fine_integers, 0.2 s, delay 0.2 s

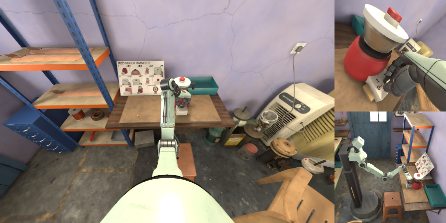R 729 -111 100, 3 -4 -100, 49 -87 5, 23, tips 20 33 149, 31 75 150, 8 77 150, -13 51 67. Base. Head 0 46. Camera 111 0 665, 69 0 -72, 0 -100 0
72900,-11136,9951,29909,7910,235,2326,1998,3349,14861,3118,7493,14995,793,7677,14990,-1327,5067,6731,0,0,0,-14,8026

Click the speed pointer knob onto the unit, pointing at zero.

72940,-11148,8507,29897,7956,236,868,1898,4852,14461,3001,6846,14829,770,6893,14677,-1427,5167,6731,-2,0,-4,-39,8026
